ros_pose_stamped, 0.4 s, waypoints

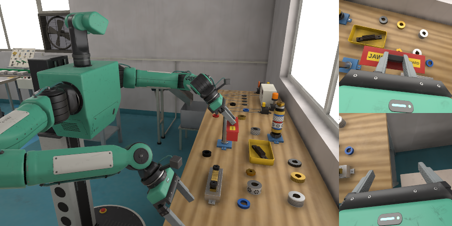R 600 -422 976, 65 2 -76, 3 -100 0, 110. L 709 70 1064, 68 2 -73, 2 -100 -1, 35. Base. Camera 694 -945 1467, -24 91 -35, 97 25 -1
right_pose: {position: {x: 0.6000, y: -0.4216, z: 0.9764}, orientation: {x: -0.939, y: -0.015, z: -0.344, w: 0.004}}
right_gripper: {position: 0.1100}
left_pose: {position: {x: 0.7093, y: 0.0702, z: 1.0642}, orientation: {x: -0.930, y: -0.008, z: -0.367, w: 0.007}}
left_gripper: {position: 0.0351}
base: {forward: 0.0000, left: 0.0000, turn_left: 0.000}

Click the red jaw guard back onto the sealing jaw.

right_pose: {position: {x: 0.6001, y: -0.4213, z: 0.9765}, orientation: {x: -0.939, y: -0.014, z: -0.344, w: 0.004}}
left_pose: {position: {x: 0.6659, y: -0.0523, z: 0.9912}, orientation: {x: -0.930, y: 0.003, z: -0.366, w: -0.001}}
left_gripper: {position: 0.0251}
